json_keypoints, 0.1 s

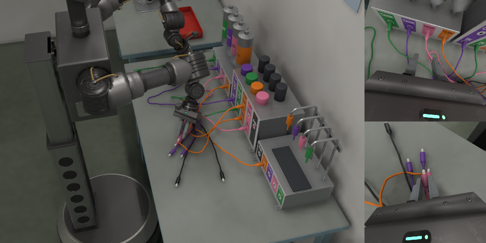R 395 -109 47, -38 -43 -82, -75 66 0, 16. L 555 233 159, 57 0 -82, 0 -100 0, 34. Base. Camera 108 -1380 1420, 16 69 -70, 97 -23 -1
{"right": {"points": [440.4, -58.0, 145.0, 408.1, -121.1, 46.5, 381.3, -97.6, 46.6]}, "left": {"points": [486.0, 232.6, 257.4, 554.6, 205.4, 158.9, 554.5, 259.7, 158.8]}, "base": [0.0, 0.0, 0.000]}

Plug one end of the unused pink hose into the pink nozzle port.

{"right": {"points": [440.4, -57.9, 145.0, 402.3, -115.9, 46.6, 387.3, -102.7, 46.7]}, "left": {"points": [486.0, 232.7, 257.3, 554.6, 205.4, 158.9, 554.4, 259.8, 158.8]}}
